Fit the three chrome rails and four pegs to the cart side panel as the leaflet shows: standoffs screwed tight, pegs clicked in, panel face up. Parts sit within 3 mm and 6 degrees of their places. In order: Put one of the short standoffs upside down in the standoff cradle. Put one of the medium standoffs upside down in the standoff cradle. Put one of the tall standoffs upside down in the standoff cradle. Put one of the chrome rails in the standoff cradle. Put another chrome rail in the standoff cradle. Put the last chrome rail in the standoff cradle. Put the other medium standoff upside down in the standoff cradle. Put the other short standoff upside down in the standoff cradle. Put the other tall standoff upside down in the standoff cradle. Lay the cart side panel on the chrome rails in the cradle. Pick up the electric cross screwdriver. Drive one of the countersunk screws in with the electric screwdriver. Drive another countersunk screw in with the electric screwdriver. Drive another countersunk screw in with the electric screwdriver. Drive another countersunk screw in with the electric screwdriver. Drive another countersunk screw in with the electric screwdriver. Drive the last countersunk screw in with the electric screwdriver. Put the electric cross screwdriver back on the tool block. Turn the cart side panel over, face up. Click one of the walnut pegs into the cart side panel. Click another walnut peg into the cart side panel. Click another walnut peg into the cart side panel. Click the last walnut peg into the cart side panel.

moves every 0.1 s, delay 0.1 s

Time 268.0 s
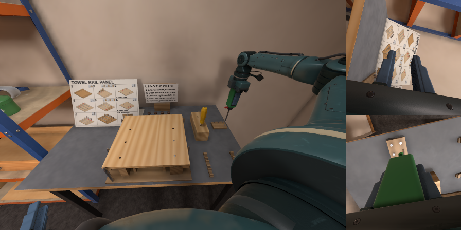C538 R582588387498600500506500400042e600526315 L400608274447501585499400501026e385576174 E468538

R501503501
R500499500
hold
R500500500500499500500
R500503500500491500500
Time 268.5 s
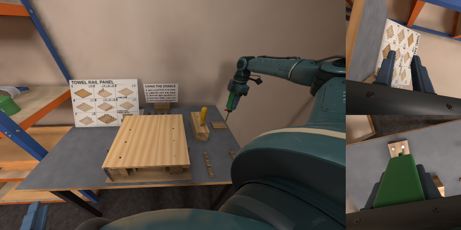C538 R583590388499600500507500400042e600527315 L400608274447501585499400501026e385576174 E468538

R501506500500481500500
R501507499500472500500
R501506500500469500500
R500505500500475500500
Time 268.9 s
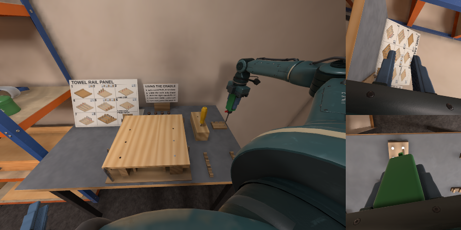C538 R583593388499600500537500407042e600528315 L400608274447501585499400501026e385576174 E468538

R500504500500487500500
R500503500500511500500
R500501500500534500500
R500501499501548500500
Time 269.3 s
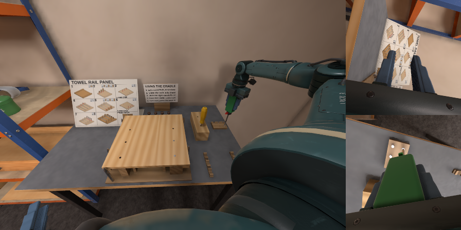C538 R583595388499600500539500408042e600528316 L400608274447501585499400501026e385576174 E468538

R500501499501551499500
R500502500500552499500e501503499
R500502500500546500500
R500503499500515500500
